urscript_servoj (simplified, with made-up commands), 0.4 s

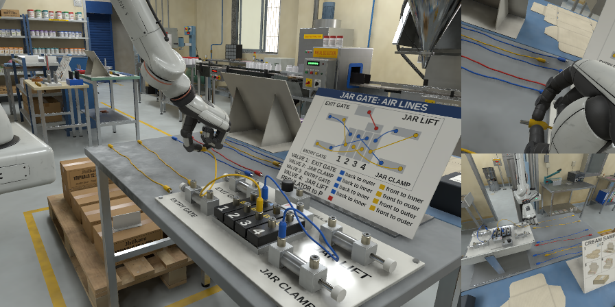R joints 15 22 131 -43 -18 62, 591 -48 90, 7 27 -96, 96 -28 -1, 0, tips 25 51 155, 30 78 157, 10 63 90, -14 59 80, -31 59 73. Torso joints 582. Base. Camera -2 -849 390, 63 72 -29, 76 -65 2
servoj([0.2561, 0.3889, 2.2807, -0.7555, -0.3207, 1.0887])
rq_move(255)
set_thumb([0.025, 0.051, 0.155])
set_index([0.030, 0.078, 0.157])
set_middle([0.010, 0.063, 0.090])
set_ring([-0.014, 0.059, 0.080])
set_little([-0.031, 0.059, 0.073])
set_torso([0.582])
set_base([0.000, 0.000, 0.0000])

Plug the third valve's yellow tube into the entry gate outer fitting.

servoj([0.1342, 0.2138, 2.2543, -1.0407, 0.1276, 1.0714])
set_thumb([0.028, 0.073, 0.143])
set_index([0.031, 0.056, 0.143])
set_middle([0.010, 0.064, 0.089])
set_ring([-0.015, 0.060, 0.080])
set_little([-0.030, 0.059, 0.072])
set_base([0.000, 0.000, -0.0001])
